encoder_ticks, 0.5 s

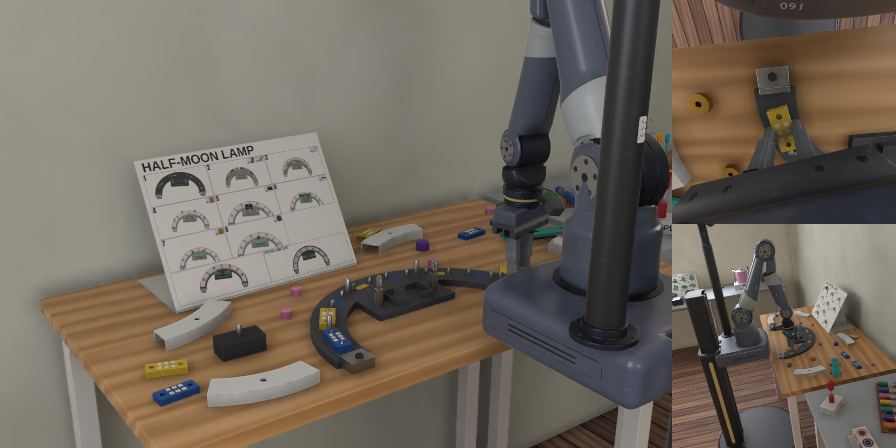R joints 11 34 131 -1 16 158, 293 -48 50, -1 0 -100, -20 98 0, 25. Torso joints 580. Base. Camera -697 984 612, 80 -51 -32, -55 -84 -1
2179,2430,3536,2035,2228,3844,25,580,0,0,2048

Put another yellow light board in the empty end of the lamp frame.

2191,2442,3536,2033,2217,3839,22,581,0,0,2048
